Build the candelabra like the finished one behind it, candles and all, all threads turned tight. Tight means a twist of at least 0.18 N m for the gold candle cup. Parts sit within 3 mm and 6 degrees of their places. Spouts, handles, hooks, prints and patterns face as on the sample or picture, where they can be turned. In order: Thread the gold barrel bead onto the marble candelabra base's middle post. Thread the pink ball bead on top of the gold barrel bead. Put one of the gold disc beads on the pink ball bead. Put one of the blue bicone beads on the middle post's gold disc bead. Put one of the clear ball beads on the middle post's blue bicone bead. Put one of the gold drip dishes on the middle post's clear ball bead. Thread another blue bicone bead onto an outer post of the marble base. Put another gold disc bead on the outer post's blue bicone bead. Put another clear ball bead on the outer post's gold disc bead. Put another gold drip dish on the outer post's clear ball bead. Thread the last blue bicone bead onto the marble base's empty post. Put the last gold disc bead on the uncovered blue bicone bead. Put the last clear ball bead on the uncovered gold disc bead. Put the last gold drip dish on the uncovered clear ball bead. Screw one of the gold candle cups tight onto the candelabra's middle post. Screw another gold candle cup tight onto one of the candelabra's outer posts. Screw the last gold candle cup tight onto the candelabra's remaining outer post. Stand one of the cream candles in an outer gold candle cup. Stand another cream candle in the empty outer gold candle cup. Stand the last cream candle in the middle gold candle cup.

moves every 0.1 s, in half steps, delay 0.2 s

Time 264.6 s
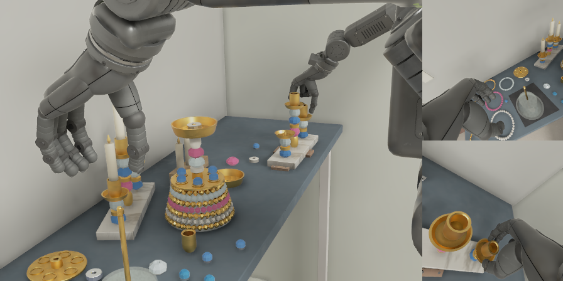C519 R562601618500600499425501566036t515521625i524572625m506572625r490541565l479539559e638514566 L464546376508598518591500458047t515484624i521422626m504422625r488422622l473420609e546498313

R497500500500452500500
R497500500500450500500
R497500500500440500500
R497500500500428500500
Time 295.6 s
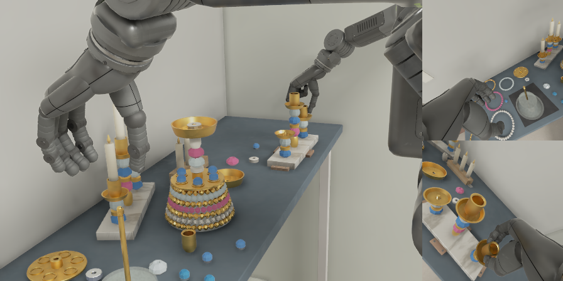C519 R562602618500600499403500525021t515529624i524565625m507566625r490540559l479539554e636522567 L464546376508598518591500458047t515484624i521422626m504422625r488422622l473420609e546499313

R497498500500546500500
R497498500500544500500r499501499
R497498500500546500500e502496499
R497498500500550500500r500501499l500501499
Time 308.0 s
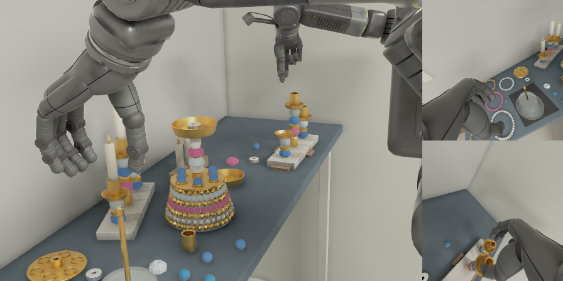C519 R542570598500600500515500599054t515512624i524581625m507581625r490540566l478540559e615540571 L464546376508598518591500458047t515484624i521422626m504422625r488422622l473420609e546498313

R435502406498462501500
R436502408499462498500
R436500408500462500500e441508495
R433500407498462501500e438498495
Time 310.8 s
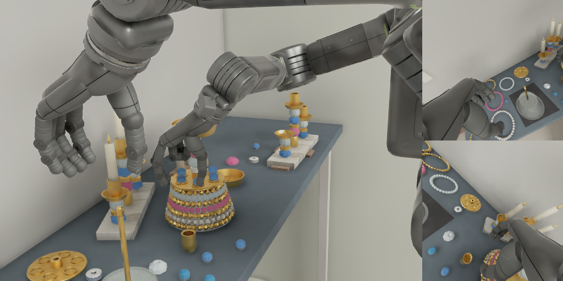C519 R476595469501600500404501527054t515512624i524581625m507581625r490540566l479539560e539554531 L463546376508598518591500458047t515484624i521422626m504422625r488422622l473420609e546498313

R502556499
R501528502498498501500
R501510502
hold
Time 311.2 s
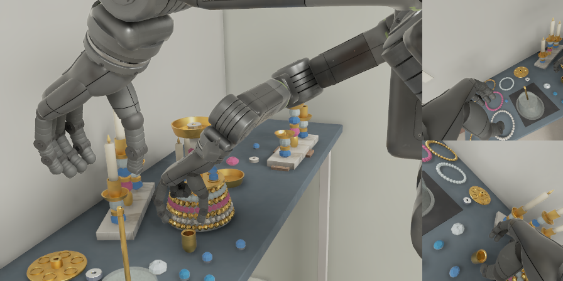C519 R475612467500600501403500524054t515512624i524581625m507581625r490540566l479539560e542562529 L463546376508598518591500458047t515484624i521422626m504422625r488422622l473420609e546499313

hold
R504510499t500505500i500495500m500495500
R506524498
R508534497t500505500i500495500m500495500
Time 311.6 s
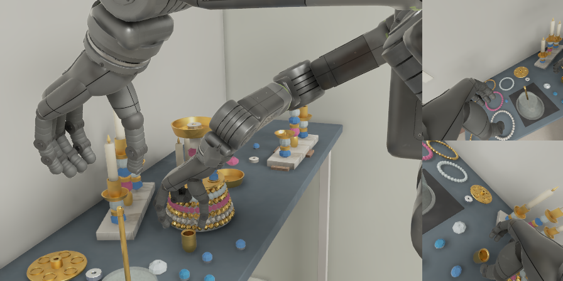C519 R476614467500600500403500524054t515512624i524581625m507581625r490540566l479539560e543563529 L463546376508598518591500458047t515484624i521422626m504422625r488422622l473420609e546499313

R506532498t500504500i500496500m500495500
R504524499t500504500i500496500m500495500
R501514502
R500506503t500503500i500499500
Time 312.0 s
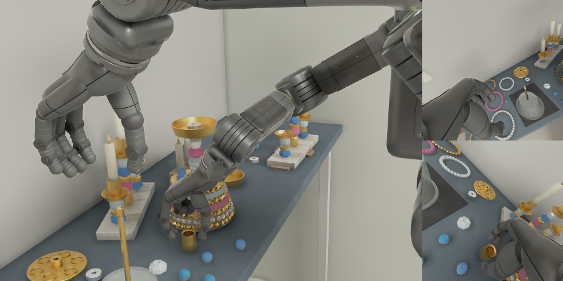C519 R477621466500600500403500524041t515518624i524574625m506574625r490540566l479539560e544566528 L463546376508598518591500458047t515484624i521422626m504422625r488422622l473420609e546499313

Rt501513497i499494499m500494498r500500498l500500498
Rt500502500i499500500m500499500r499500500l500500499
Rt501511498i499494500m500495499r500500498l500500498
Rt499494501i501502501m500503501r500500501l500500501
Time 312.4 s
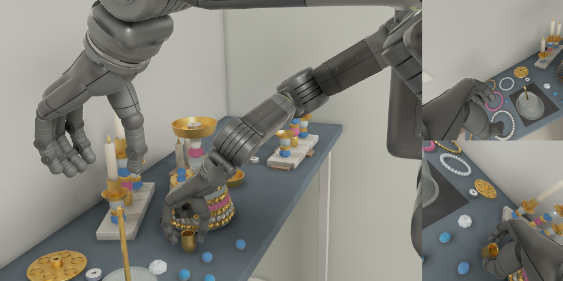C519 R477622466500600500403500524027t515527623i523570624m506569624r490540565l479539559e544567528 L463546376508598518591500458047t515484624i521422626m504422625r488422622l473420609e546499313

Rt500498501i501500501m500499501
R504498502500498500500t499496501i501496500m500501501
Ri500495500
R504500502500498500500t500502500i500499500m500498500
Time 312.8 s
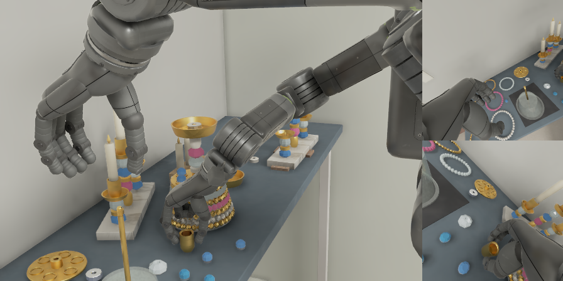C519 R477622466500600500403500524030t515525624i524570626m507569625r490540566l479539559e544567528 L463546376508598518591500458047t515484624i521422626m504422625r488422622l473420609e546499313

Rt501509498i499498499m500495498r500501498l500500499
R501498502500498500500t500504500i500498500m500495500r500501500l501500500
Rt500502500m500499500
Rt500507499i499495499m500497499r500500499l500500498
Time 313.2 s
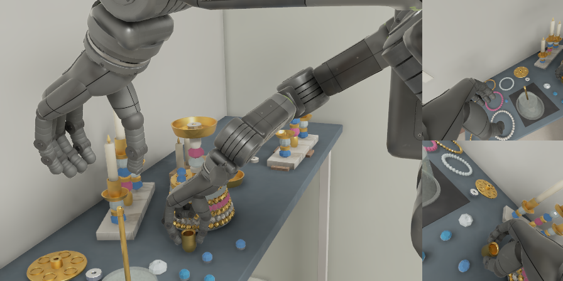C519 R477622467500600500403500523024t515527624i524566625m507567625r490540565l479539559e545567528 L463546376508598518591500458047t515484624i521422626m504422625r488422622l473420609e546499313

Rt501514496i499493498m499494497r500500497l500500497
Rt501514496
Rt501515496i499492498m500493498r500500497l501501497
R501496502500498500500r500500497
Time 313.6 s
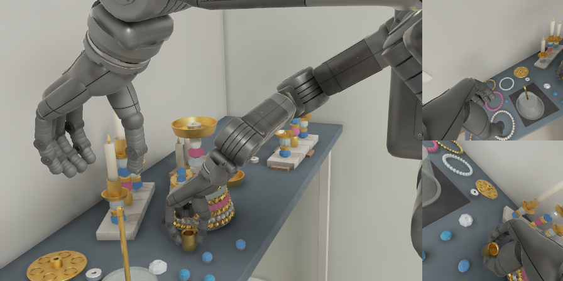C519 R477622467500600500403500522022t515528624i524565625m506566625r490541564l479539557e545567528 L463546376508598518591500458047t515484624i521422626m504422625r488422622l473420609e546499313

R507482502500496500500l501501498e496486508
R515464503500490500500r500500497l500500498e498478520
R541446514500480500500e513472546
R568438526500470500500r500501497l500500498e530468571
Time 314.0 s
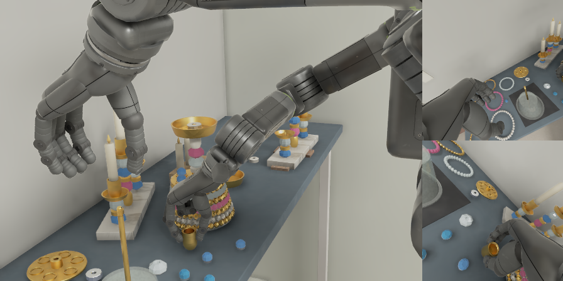C519 R478620466500600500402500520022t515528624i524564625m507566625r490541560l479540554e545566529 L463546376508598518591500458047t515484624i521422626m504422625r488422622l473420609e546499313

R583434539500464500500e546460586
R587440547499460498500e557454590
R587444557499460498500r499501499l500501499
R583452565500460500500
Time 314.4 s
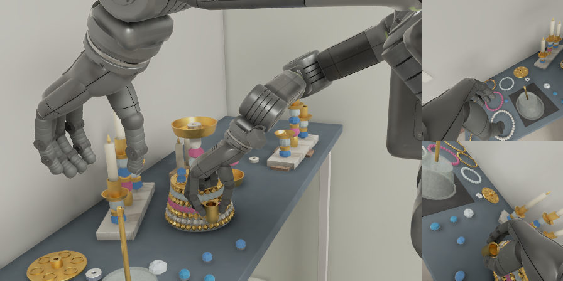C519 R492608472500600500400500499022t515528624i524564625m507566625r490541557l479540552e550559542 L464546376508598518591500458047t515484624i521422626m504422625r488422622l473420609e546499313

R576458575500460500500
R570464587500460497500r500501499l500501499
R563472598500460497500
R555478604499460498500e627430553
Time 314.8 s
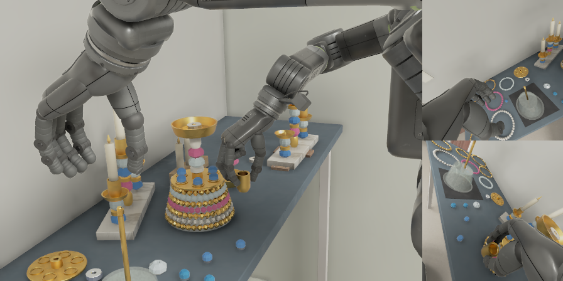C519 R508598486499600500405500470022t515528624i524564625m507566625r490542557l478541551e568549561 L464546376508598518591500458047t515484624i521422626m504422625r488422622l473420609e546499313

R546482606499460498500
R540482603499460498500
R536482599499460498500
R534478593500460500500
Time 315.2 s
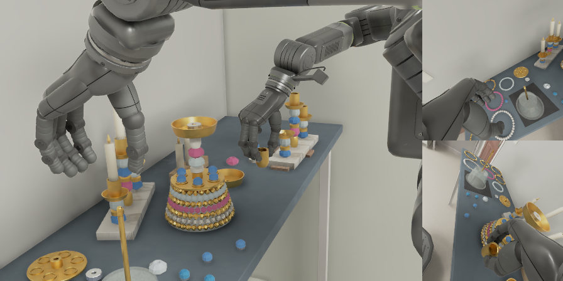C519 R519594507500600500417500445022t515528624i524564625m507566625r490543556l478542551e593536572 L464546376508598518591500458047t515484624i521422626m504422625r488422622l473420609e546499313

R532478587500460500500
R531480585500460500500
R531486585499460498500
R529492589499458498500
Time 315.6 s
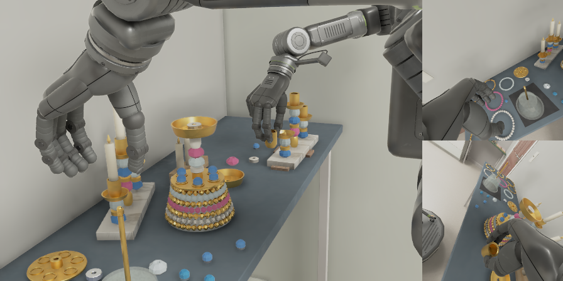C519 R526589526500600500435500424022t515528624i524564625m507566625r490543556l478542551e610530573 L464546376508598518591500458047t515484624i521422626m504422625r488422622l473420609e546499313

R529500596500458500500
R528506602500460500500
R529514606502460499500e488500501
R526520606502460499500e477498503
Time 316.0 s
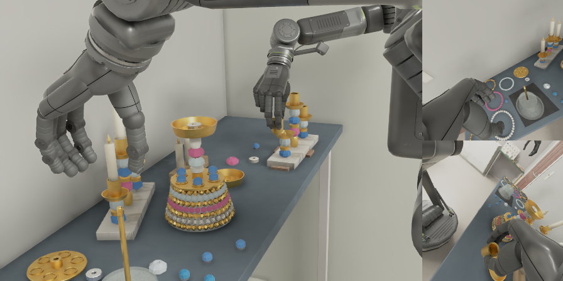C519 R533588545500600500460499409022t515528624i524564625m507566625r490543556l478542551e615529573 L464546376508598518591500458047t515484624i521422626m504422625r488422622l473420609e546499313

R524526606502460499500
R520528598502464499500
R512526574502472499500
R504524550502480499500
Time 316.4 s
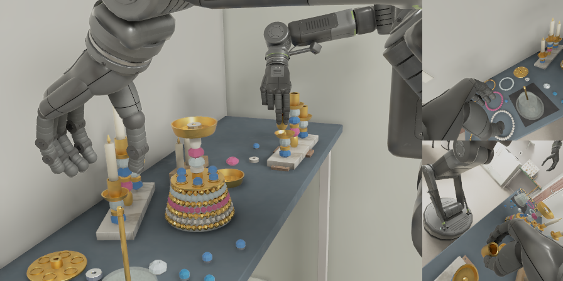C519 R539593566500600499486499401022t515528624i524564625m507566625r490543556l478542551e611530573 L464546376508598518591500458047t515484624i521422626m504422625r488422622l473420609e546499313

R500516526502488499500
hold
hold
hold
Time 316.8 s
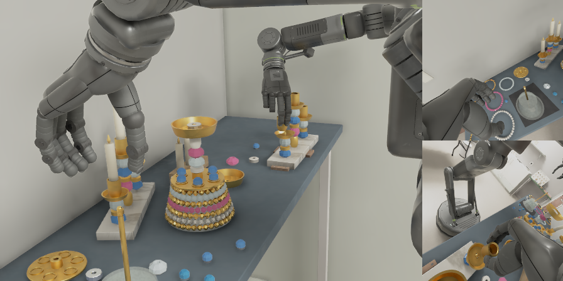C519 R540597576500600499498499400022t515528624i524564625m507566625r490543556l478542551e605532573 L464546376508598518591500458047t515484624i521422626m504422625r488422622l473420609e546499313

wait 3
R498500501
hold
hold
Rt502514496i499492498
